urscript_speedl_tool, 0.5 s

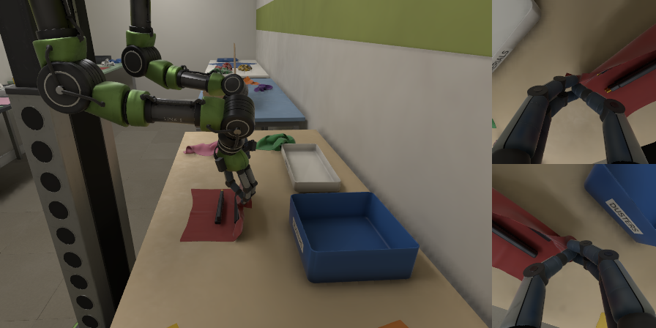R -3 409 713, 29 96 1, 71 -20 -67, 0, tips 0 -4 144, 12 -1 145, -12 3 146. L -15 409 952, 29 96 2, -64 20 -74, 0, tips 0 5 144, 12 -3 146, -12 3 144. Base. Camera 524, 0 40 91, 100 0 0

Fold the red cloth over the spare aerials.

speedl(in_tool([-0.011, -0.010, -0.029, -0.06, 0.04, 0.00]), a=5) # right
rq_move(255) # right
set_thumb([0.000, 0.000, 0.000]) # right
set_index([0.000, 0.000, 0.000]) # right
set_middle([0.000, 0.000, 0.000]) # right
speedl(in_tool([-0.012, 0.012, -0.028, 0.04, 0.04, 0.00]), a=5) # left
rq_move(255) # left
set_thumb([0.000, 0.000, 0.000]) # left
set_index([0.000, 0.000, 0.000]) # left
set_middle([0.000, 0.000, 0.000]) # left
set_base([0.000, 0.000, 0.000])
